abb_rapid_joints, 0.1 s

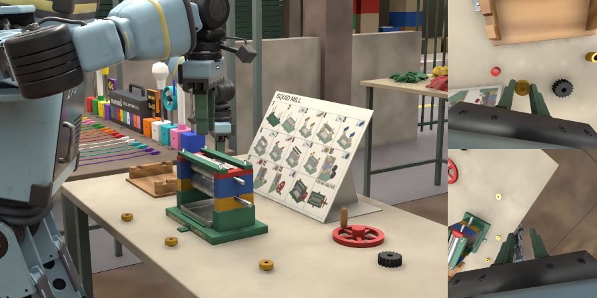R joints 102 68 -78 113 -84 103 61, 397 -357 315, -1 0 -100, -26 -97 0, 30. L joints 99 62 -118 98 86 -61 48, 422 386 64, -2 -2 -100, -18 98 -1, 29. Torso joints 503. Base. Camera 421 -1522 544, 1 97 -23, 100 -1 -2
T_ROB_R: MoveAbsJ [102.5,68.2,-77.8,113.2,-84.0,102.5,60.9], vmax, fine, tool0;
T_ROB_R: g_MoveTo 30.5;
T_ROB_L: MoveAbsJ [99.1,61.6,-118.0,98.3,85.7,-60.9,48.0], vmax, fine, tool0;
T_ROB_L: g_MoveTo 28.8;
Set_torso [503.1];
Set_base [0.0,0.0,0.0];

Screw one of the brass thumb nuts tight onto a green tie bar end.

T_ROB_L: MoveAbsJ [103.7,59.4,-118.0,103.3,88.4,-65.2,62.0], vmax, fine, tool0;
T_ROB_L: g_MoveTo 0.4;
Set_base [0.0,-0.1,0.0];
